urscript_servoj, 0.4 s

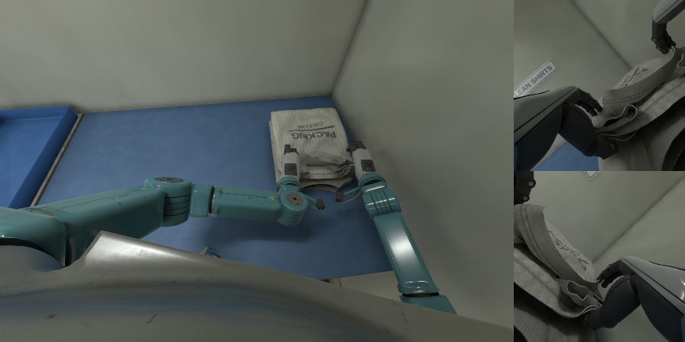R joints 7 17 -17 95 -15 -23 31, 553 -218 85, 59 1 -81, 80 11 59, 61, tips 15 9 124, 21 85 125, 4 85 125. L joints 42 4 -88 81 -33 -86 101, 495 -17 83, 57 6 -82, -80 -16 -57, 62, tips 15 -8 124, 21 -85 125, 4 -85 125. Torso joints 388. Base. Head 12 58. Camera 110 14 630, 52 11 -85, 21 -98 0
servoj([0.1170, 0.2994, -0.2888, 1.6510, -0.2634, -0.3963, 0.5359]) # right
rq_move(92) # right
set_thumb([0.015, 0.009, 0.124]) # right
set_index([0.021, 0.085, 0.125]) # right
set_middle([0.004, 0.085, 0.125]) # right
servoj([0.7368, 0.0734, -1.5392, 1.4102, -0.5833, -1.5006, 1.7689]) # left
rq_move(90) # left
set_thumb([0.015, -0.008, 0.124]) # left
set_index([0.021, -0.085, 0.125]) # left
set_middle([0.004, -0.085, 0.125]) # left
set_torso([0.388])
set_base([0.000, 0.000, 0.0000])
set_head([0.2111, 1.0106])

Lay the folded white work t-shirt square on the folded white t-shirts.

servoj([0.1676, 0.3214, -0.3461, 1.6889, -0.2334, -0.5927, 0.5173]) # right
rq_move(91) # right
set_thumb([0.015, 0.008, 0.125]) # right
set_middle([0.004, 0.085, 0.126]) # right
servoj([0.7550, 0.1387, -1.4975, 1.5035, -0.4670, -1.4131, 1.7104]) # left
rq_move(91) # left
set_thumb([0.016, -0.007, 0.124]) # left
set_index([0.021, -0.085, 0.126]) # left
set_torso([0.387])
set_base([0.000, 0.000, -0.0001])
